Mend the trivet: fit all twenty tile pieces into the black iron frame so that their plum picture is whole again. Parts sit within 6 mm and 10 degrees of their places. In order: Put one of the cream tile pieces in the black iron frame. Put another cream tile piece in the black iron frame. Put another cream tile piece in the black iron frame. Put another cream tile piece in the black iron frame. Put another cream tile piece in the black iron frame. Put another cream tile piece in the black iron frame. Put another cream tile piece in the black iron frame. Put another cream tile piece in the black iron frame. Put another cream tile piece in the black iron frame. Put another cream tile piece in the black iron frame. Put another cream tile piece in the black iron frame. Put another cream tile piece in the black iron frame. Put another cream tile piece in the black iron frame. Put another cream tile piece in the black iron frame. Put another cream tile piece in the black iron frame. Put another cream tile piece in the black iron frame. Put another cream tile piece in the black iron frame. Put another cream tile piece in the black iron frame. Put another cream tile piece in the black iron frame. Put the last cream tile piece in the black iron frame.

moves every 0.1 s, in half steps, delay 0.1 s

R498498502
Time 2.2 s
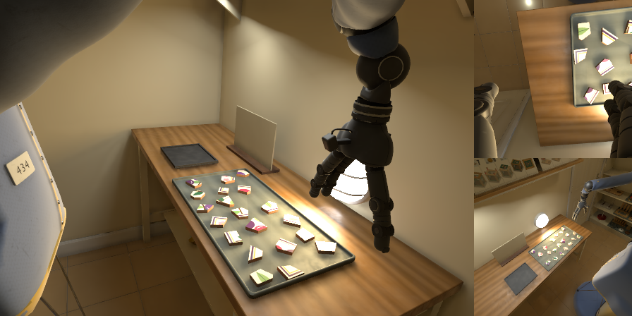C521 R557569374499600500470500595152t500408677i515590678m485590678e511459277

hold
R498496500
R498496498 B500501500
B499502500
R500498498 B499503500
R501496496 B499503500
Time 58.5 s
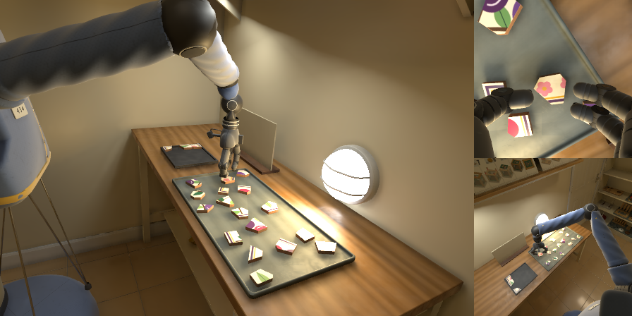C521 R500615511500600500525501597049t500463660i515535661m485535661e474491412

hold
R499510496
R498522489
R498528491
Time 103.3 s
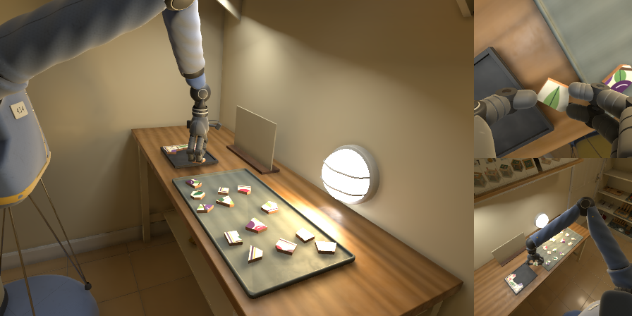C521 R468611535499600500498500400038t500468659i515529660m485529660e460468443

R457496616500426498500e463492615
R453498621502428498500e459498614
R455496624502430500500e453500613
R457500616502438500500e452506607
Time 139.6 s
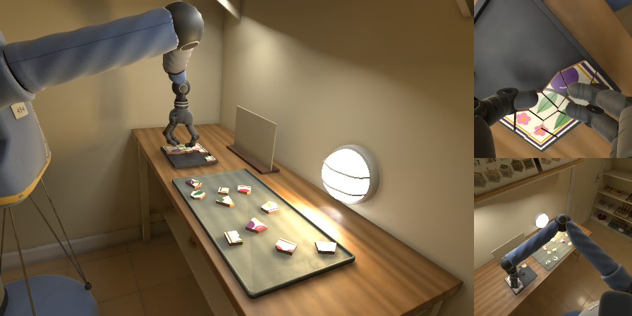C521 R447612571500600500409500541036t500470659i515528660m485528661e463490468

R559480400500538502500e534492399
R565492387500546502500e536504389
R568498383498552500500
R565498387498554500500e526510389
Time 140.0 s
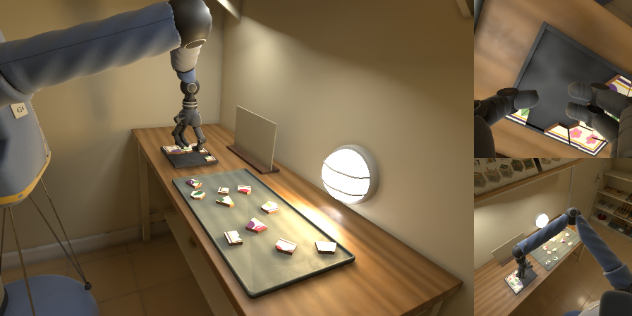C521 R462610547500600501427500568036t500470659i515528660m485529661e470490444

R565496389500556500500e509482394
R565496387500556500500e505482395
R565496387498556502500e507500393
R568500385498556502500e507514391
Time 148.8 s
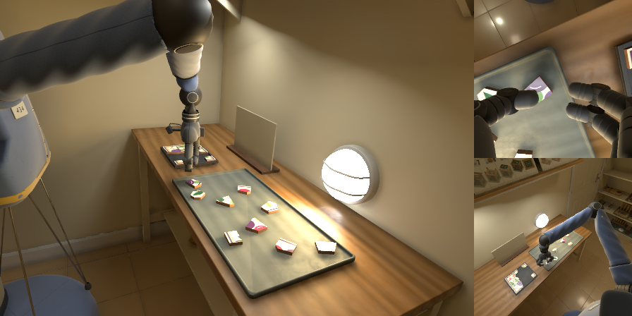C521 R467610503500600501502499600036t500470659i515529660m485529660e472489400

R551494388500552500500e474498393
R551498388498552500500e477516391
R553498388498552500500e474522395
R553498388498552500500e471522398
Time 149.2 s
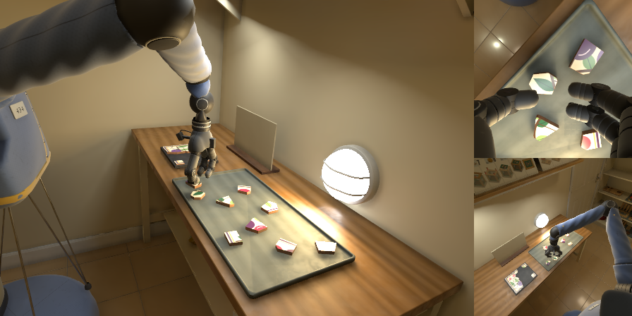C521 R480610476500600500544500590036t500470659i515529660m485529660e465489371

R553496388498552500500e467522400
R551498388498550500500e465522407
R551500388498548500500e464524415
R553498388498544498500e463524421
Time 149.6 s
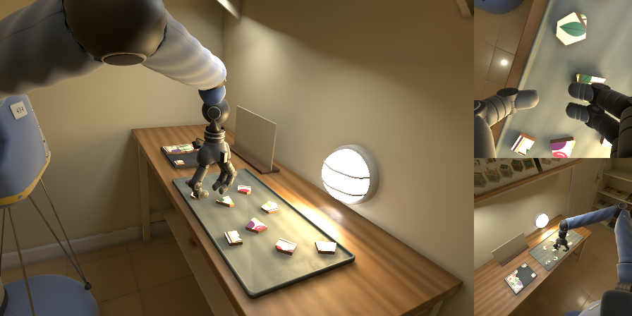C521 R490610454499600501571500570036t500470659i515529660m485529660e459492355

R550498390498542498500e463526427
R547502397498536500500e468526437
R541510408498530500500e473526450
R529522434498522500500e484524468
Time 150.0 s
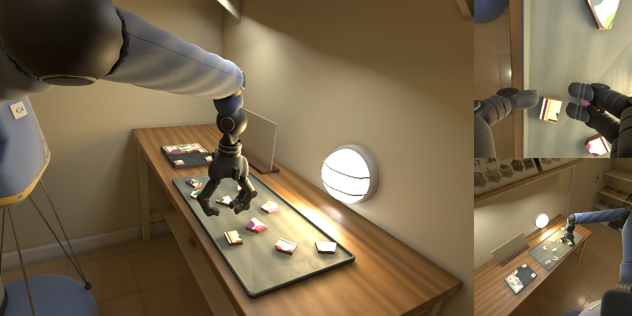C521 R502610431499600501589500545036t500470659i515529660m485529660e451497339

R518526463498514498500
R507516485
hold
hold
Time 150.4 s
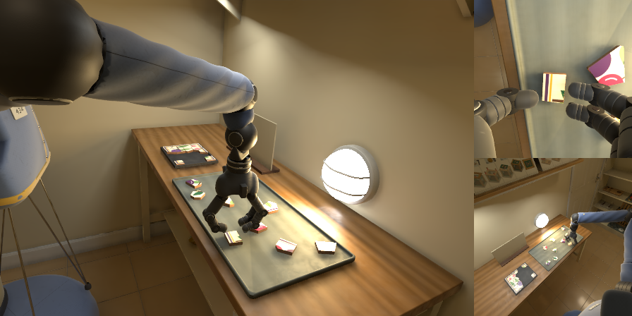C521 R506615420500600501594500534036t500470659i515529660m485529660e448501333

hold
R500510500
R500522498
R500524500
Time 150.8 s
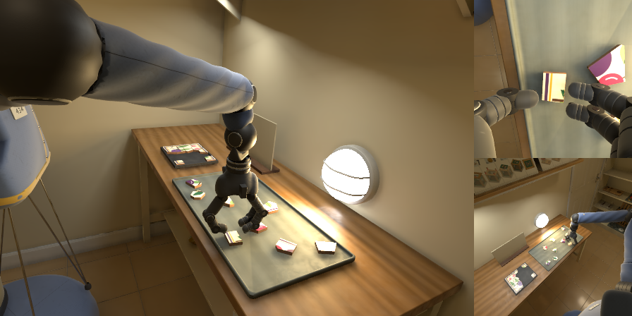C521 R506616420500600500594500534036t500470659i515529660m485529660e448502333

R498520500
R498514502
R498508502
hold
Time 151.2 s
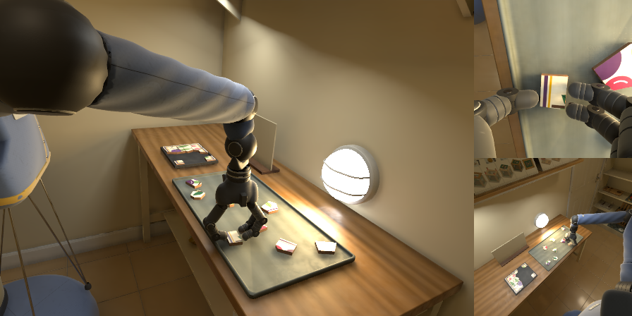C521 R507621420500600500594500534036t500470659i515529660m485529660e449504334

hold
hold
Rt500508500i500495500m500494500
hold
Ri500495500
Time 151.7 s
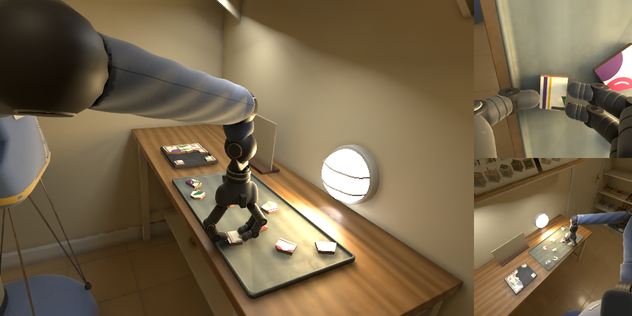C521 R507622420500600500594500534030t500474659i515526660m485526661e449504334

Rt500498499i500499500m500499499
Rt500500498i500498499m500498499
Rt500503497i500497498m500496498
Ri500496498m500496498
Rt500504498
R498486502t500505498
R498464502m500495499
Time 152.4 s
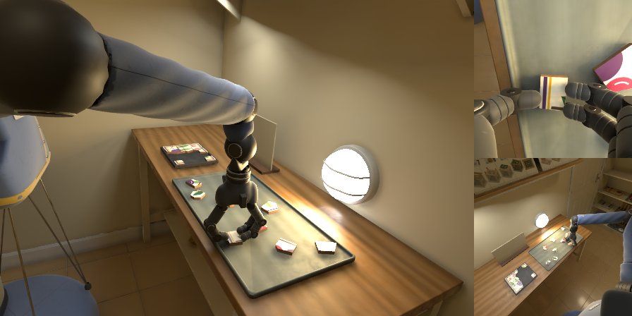C521 R507622420500600500594500534028t500474659i515524660m485524660e449504334

R492448521500494500500e502474513
R483446556500482500500e515466536
R473460593498472500500e531468557
R469478614498464500500e542474576
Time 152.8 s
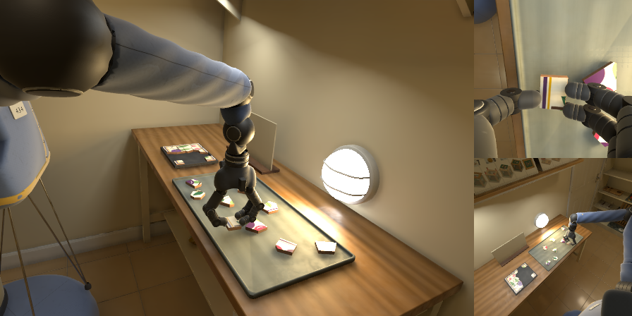C521 R504612431500600500589500545028t500474659i515524660m485524661e452497340

R465490624500458502500e546480585
R463496625500456502500e546484589
R463496627502452500500e542484594
R463496627502450500500e539484600
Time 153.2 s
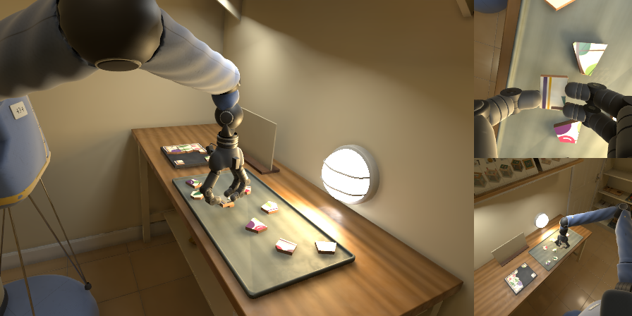C521 R497611454500600499573500568028t500474659i515524660m485524661e459493355

R463496625500448500500e537486603
R463496625500448500500e532488604
R463496625502448500500e528490605
R463498625502448500500e523490609
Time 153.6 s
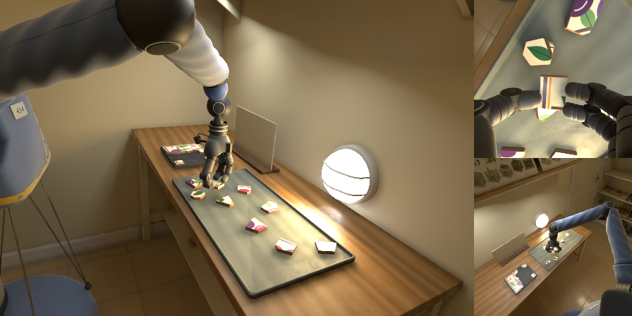C521 R489611484500600499537501593028t500474659i515524660m485524661e468488385

R464498628502446500500e520494614
R465498626502448500500e514494615
R465496626502450500500e508492616
R463496625502450498500e503496619
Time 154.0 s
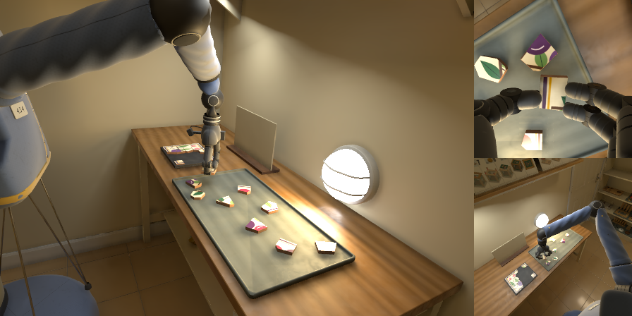C521 R482611508500600499504501600028t500474659i515524660m485524661e471486404

R463496625500452498500e499500618
R463496625500456498500e493498619
R464498621502460500500e488500614
R468502612502466500500e486504603
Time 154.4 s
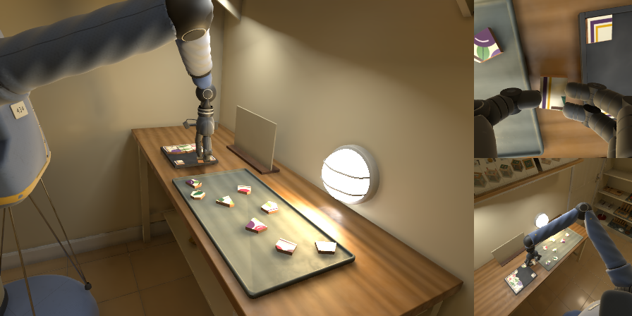C521 R474611538500600499466501594028t500474659i515524660m485524661e469484437

R475508587502476498500e488510581
R482514558502484498500
R490514531502492500500
hold
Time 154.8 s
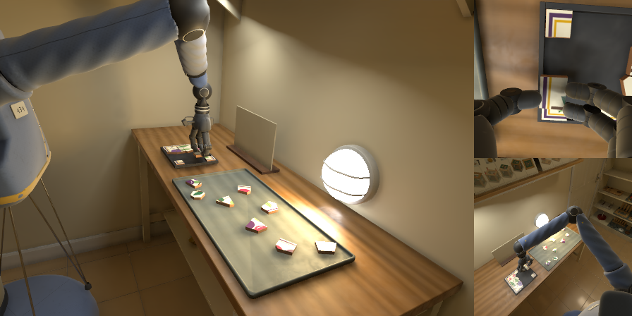C521 R470614551500600500454500589028t500474659i515524660m485524661e467486450

R497498504
hold
hold
R498506498
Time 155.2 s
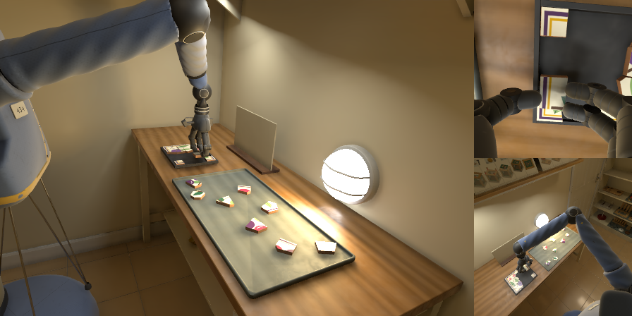C521 R470614552500600500454500589028t500474659i515524660m485524661e467486450

R499514496
R499516496
R498514500i500497499m500495497
R498512502
